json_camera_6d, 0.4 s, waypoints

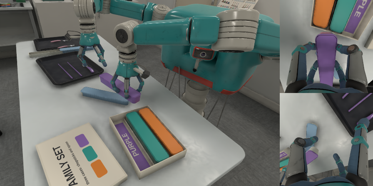R -208 -139 752, 0 86 51, 71 -36 60, 60, tips 0 -37 123, 92 0 112, 0 37 123, -97 0 108. L -48 -9 646, -5 82 57, -1 57 -82, 57, tips 0 35 122, 35 0 122, 0 -35 123, -35 0 122. Base. Camera 455, 6 -82 -57
{"right": {"position": [-0.208, -0.139, 0.752], "rotation": [-0.700, -0.368, 0.612, 0.714, -0.359, 0.601], "gripper": 0.060, "thumb": [0.000, -0.037, 0.123], "index": [0.092, 0.000, 0.112], "middle": [0.000, 0.037, 0.123], "ring": [-0.097, 0.000, 0.108]}, "left": {"position": [-0.048, -0.009, 0.646], "rotation": [0.999, 0.045, 0.025, -0.005, 0.574, -0.819], "gripper": 0.057, "thumb": [0.000, 0.035, 0.122], "index": [0.035, 0.000, 0.122], "middle": [0.000, -0.035, 0.123], "ring": [-0.035, 0.000, 0.122]}, "base": [0.000, 0.000, 0.000]}

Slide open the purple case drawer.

{"right": {"position": [-0.163, -0.103, 0.725], "rotation": [-0.690, -0.208, 0.693, 0.713, -0.359, 0.602], "gripper": 0.060, "thumb": [0.000, -0.037, 0.123], "index": [0.096, 0.000, 0.108], "middle": [0.000, 0.037, 0.123], "ring": [-0.097, 0.000, 0.108]}, "left": {"position": [-0.048, -0.010, 0.646], "rotation": [0.999, 0.046, 0.025, -0.006, 0.574, -0.819], "gripper": 0.042, "thumb": [0.000, 0.014, 0.115], "index": [0.004, 0.000, 0.110], "middle": [0.000, -0.004, 0.110], "ring": [-0.004, 0.000, 0.110]}, "base": [0.000, 0.000, 0.000]}
